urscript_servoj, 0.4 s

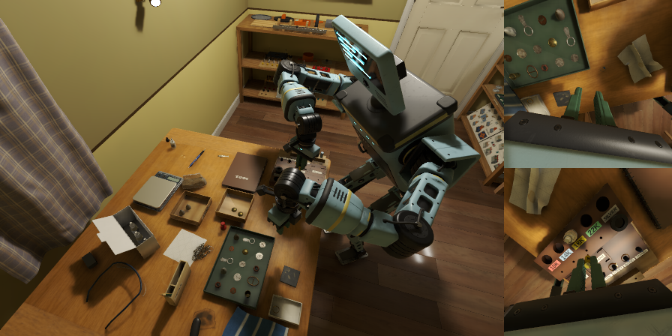R joints 143 14 -97 107 105 -82 62, 431 6 89, 1 1 -100, 48 -88 0, 11. L joints 131 41 -81 81 92 -103 -19, 604 275 120, 0 0 -100, -87 -50 0, 24. Torso joints 259. Base. Camera 806 665 843, -17 -67 -72, -97 25 0
servoj([2.4994, 0.2388, -1.6951, 1.8618, 1.8283, -1.4346, 1.0892]) # right
rq_move(230) # right
servoj([2.2804, 0.7150, -1.4139, 1.4214, 1.5987, -1.7912, -0.3313]) # left
rq_move(200) # left
set_torso([0.259])
set_base([0.000, 0.000, 0.0000])

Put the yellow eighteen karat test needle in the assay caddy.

servoj([2.4901, 0.2326, -1.7025, 1.8611, 1.8154, -1.4254, 1.0861]) # right
rq_move(236) # right
servoj([2.2920, 0.7119, -1.4328, 1.0360, 1.5261, -1.7804, -0.4222]) # left
set_torso([0.260])
set_base([0.000, 0.000, 0.0003])
